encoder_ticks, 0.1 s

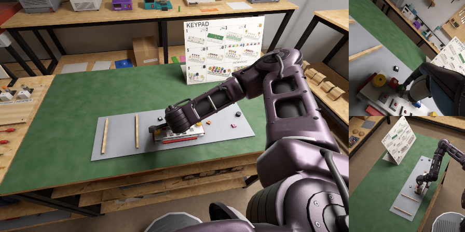R joints 91 47 -122 127 29 -77 113, 453 -160 54, 5 -2 -100, 96 -26 6, 5, tips 12 25 105, 13 48 106, 6 38 53, -8 36 48, -18 35 43. Torso joints 726. Base. Head -24 52. Camera 119 -32 561, 57 -25 -78, -40 -92 0
3083,2585,656,3497,2381,1172,3339,5,12,25,105,13,48,106,6,38,53,-8,36,48,-18,35,43,726,0,0,2048,1779,2635

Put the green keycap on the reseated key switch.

3112,2580,642,3507,2400,1171,3345,0,15,49,97,18,25,96,6,38,53,-9,36,48,-18,35,44,720,0,0,2048,1781,2635
